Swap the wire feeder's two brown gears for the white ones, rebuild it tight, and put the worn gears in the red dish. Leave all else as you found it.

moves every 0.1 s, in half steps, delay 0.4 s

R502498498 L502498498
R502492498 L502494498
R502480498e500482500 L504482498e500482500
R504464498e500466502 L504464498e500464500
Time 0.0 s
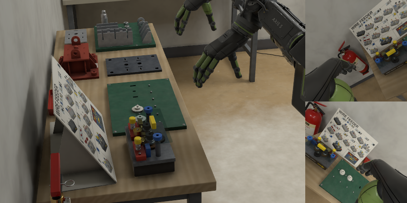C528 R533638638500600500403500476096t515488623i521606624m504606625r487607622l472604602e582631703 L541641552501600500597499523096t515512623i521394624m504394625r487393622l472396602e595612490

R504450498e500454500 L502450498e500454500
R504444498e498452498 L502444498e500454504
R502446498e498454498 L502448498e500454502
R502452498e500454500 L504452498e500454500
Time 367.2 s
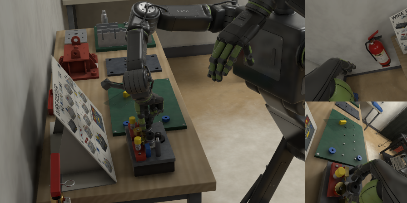C528 R490696587501600498507502600030t515524625i524570626m506569625r490541565l479539560e490623632 L545620520501600501584499554096t515512623i521394624m504394625r487393622l472396602e622605494

R504498502500388500500
R504498502499388502500
R503498503499386502500
R501498503499386502500
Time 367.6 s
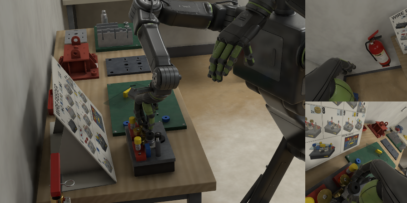C528 R490697587502600500429501571030t515524625i524570626m506569625r490541566l479539560e490616636 L545620520501600501584499554096t515512623i521394624m504394625r487393622l472396602e622605494

R501498503502386501500m500501500
R502498505500386500500
R502498505500388500500
R502498505499396502500e510500592
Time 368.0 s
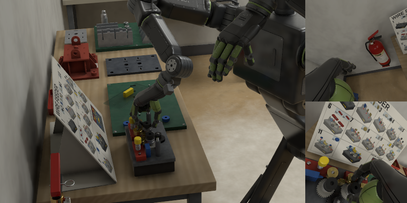C528 R491697587501600500400501494030t515524625i524570626m506569625r490541566l479539560e488613651 L545620520501600501584499554096t515512623i521394624m504394625r487393622l472396602e622605494

R500496504497404501500
R498496504498424499500
R496496500498462499500
hold
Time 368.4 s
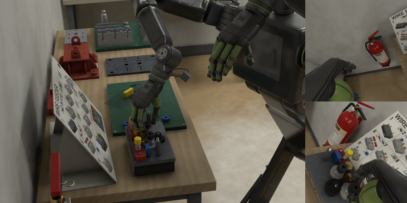C528 R492697588500600501436501423030t515524625i524570626m506569625r490541566l479539560e489613672 L545620520501600501584499554096t515512623i521394624m504394625r487393622l472396602e622605494

hold
R502498501500500500500
hold
hold
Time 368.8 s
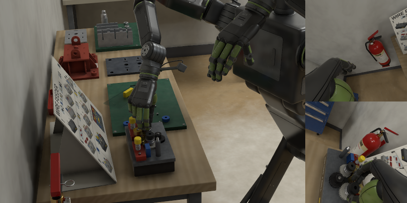C528 R492696588500600500466500406030t515524625i524570626m506569625r490541566l479539560e491610677 L545620520501600501584499554096t515512623i521394624m504394625r487393622l472396602e622605494

R501498503498504499500t500506500i500494500m500495500
R501500503498510499500
R501500503501520498500i500494500m500495500e492526508
R502498501501532498500t500505498i500497499m500498499e488540502
R502500501500550500500t501512496i499495498m500495498r500500498l500500498
R502498501500568500500t502517495i499493498m500492497r500500497
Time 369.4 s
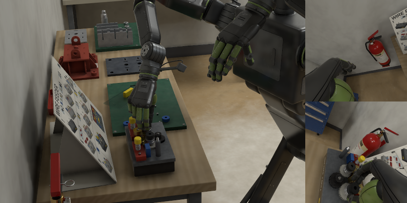C528 R492696588500600500465500406025t515527625i524567626m506567625r490541566l479539560e491611678 L545620520501600501584499554096t515512623i521394624m504394625r487393622l472396602e622605494

R500498500500590500500t502517494i499492497m499491496l501500497
R498498499500608500500t502518494i499491497m499489496r500500497
R498498499500616500500t501514496i499493498m499491497r500500497l501501497
R498498499500616500500t501516495i498493498m500491497e501504387
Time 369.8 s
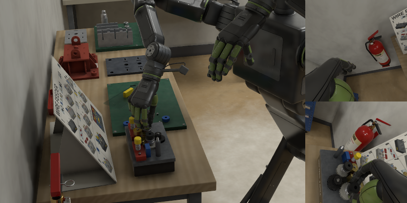C528 R492697588501600500439501421018t515531624i524563625m506565625r490541565l479539559e488617675 L545620520501600501584499554096t515512623i521394624m504394625r487393622l472396602e622605494

R497498501501616498500t502518494m500491496r500500497l500500498e511494394
R499498502501616498500t502517495i499494498m500492497l500500498
R498496504503618499500t502515495i499495498m500493497r500501497l500500498e514508421
R498498504501618498500t502514496l500501498e514508436
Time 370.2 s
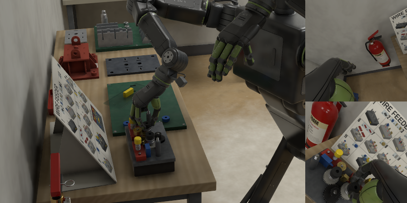C528 R491697587502600499401502487017t515531624i524562625m506564625r490540561l479539555e486619654 L545620520501600501584499554096t515512623i521394624m504394625r487393622l472396602e622605494

R498498504500618500500t501513496r500501498
R498496504500616500500l500501499
R500498504499616497500t501514495r499501499l500501499
R499498506499614497500t501515495m499492497
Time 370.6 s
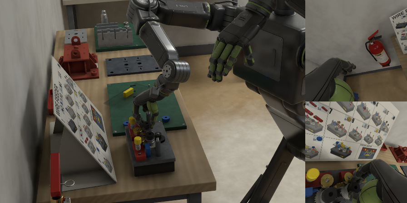C528 R490697587502600499425502566017t515531624i524562625m506565625r490541558l479540553e489620637 L545620520501600501584499554096t515512623i521394624m504394625r487393622l472396602e622605494

R499498506498616499500i499493498m499491497r500501499l500501499
R502498505500616500500t501517494i499492498m499490496r500501499
R502496505498616499500t502518494m500490496
R502498505498616499500
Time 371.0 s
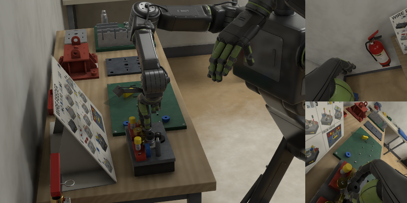C528 R490697587501600498502502600017t515532624i523563625m506565625r490542557l478541551e489626633 L545620520501600501584499554096t515512623i521394624m504394625r487393622l472396602e622605494

R503498503498614499500t501512497i499495499m500493498e485506570
R503498503499616497500t500511497
R503498503499614497500i499496499
R503498503498616499500t500510498m500494498
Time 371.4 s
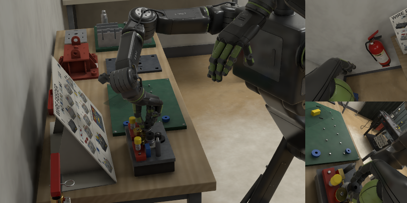C528 R490697588500600498577501564017t516532624i524562625m506565625r490543556l478542551e486631642 L545620520501600501584499554096t515512623i521394624m504394625r487393622l472396602e622605494

R504498502500616500500t500508498i500497499m500495498e506486603
R504498502498614499500t500509498
R502498501498606499500t501508498
R502498501498598499500m500495498e518460558
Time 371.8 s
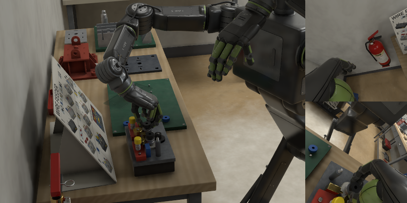C528 R490696588500600498599500483018t515531624i523562625m506565625r490543556l478542551e484631662 L545620520501600501584499554096t515512623i521394624m504394625r487393622l472396602e622605494

R503498499498572499500t501506498i499498499m500495498
R503496499498534499500
Rt500505499i499499500r500500501l500500501
Rt501507498
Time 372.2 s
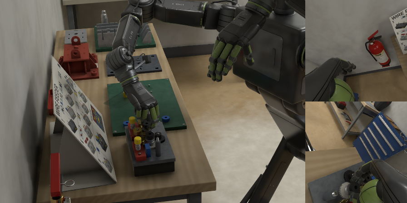C528 R491696588500600499556500417018t515531624i524562625m506565625r490543556l478542551e488624679 L545620520501600501584499554096t515512623i521394624m504394625r487393622l472396602e622605494

Rt501511497i500496499m499493497
R502498501499496502500t501506499i500498499m500497499
R500498500499490502500t500499500i500500499m501500500r500500499l500500499
R499498502500468500500t500497500i500503500m500502500
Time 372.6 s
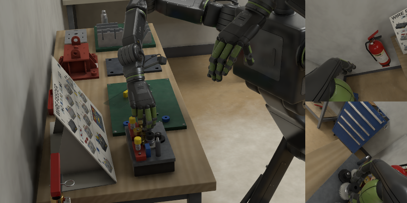C528 R491696588500600499535499406019t515530624i523563625m507565625r490543556l478542551e488622680 L545620520501600501584499554096t515512623i521394624m504394625r487393622l472396602e622605494

R499498502502434501500t499496500i500505500m500505500
R501500503502410501500t499496500
R501500503500398500500m500502500
R501498503500388500500t500498500i500501500r500500503l500500503
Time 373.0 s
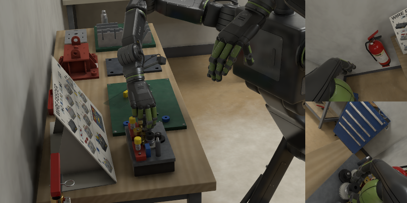C528 R491696588500600499540499408020t516530624i524563625m507566625r490543556l478542551e488624679 L545620520501600501584499554096t515512623i521394624m504394625r487393622l472396602e622605494

R502498501499386502500i500501500r500499503l501498505
R501498498501386503500r500498507l502497505
R500498500501384503500r500499504l501498504e507498392
R500498500501384503500r500500504l500500503
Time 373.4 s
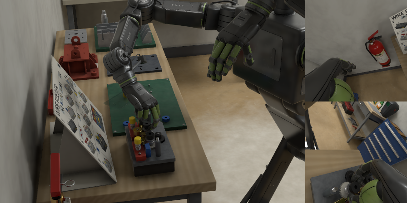C528 R490696588500600498589499454028t515526624i524568625m507570625r490542556l477542551e485630665 L545620520501600501584499554096t515512623i521394624m504394625r487393622l472396602e622605494

R499498502503384503500r500500502l500500503
R500500500503384503500r500500502e521476426
R500498500500384504500r500500502e522458440
R500496500500386504500r500500502e524444456
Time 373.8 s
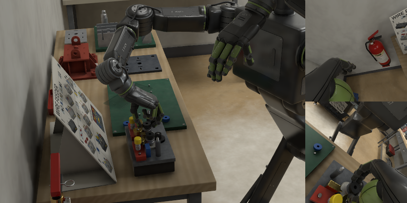C528 R490696588501600497593500536029t515525624i524569625m506570625r490541562l479539557e486631645 L545620520501600501584499554096t515512623i521394624m504394625r487393622l472396602e622605494

R500498500501384503500
R499498502501384503500i500501500r500499501
R501498503501386503500
R502498501499386502500e503466519
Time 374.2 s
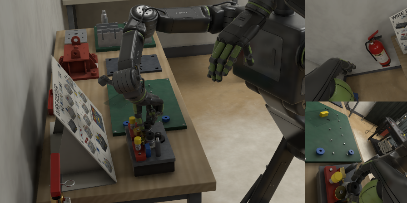C528 R490697588501600497535502594029t515525624i524569625m506570625r490541565l478539559e490623633 L545620520501600501584499554096t515512623i521394624m504394625r487393622l472396602e622605494

R504498502500386500500
R503498503502386501500e489484550
R503498503499386502500
R504498502499388502500
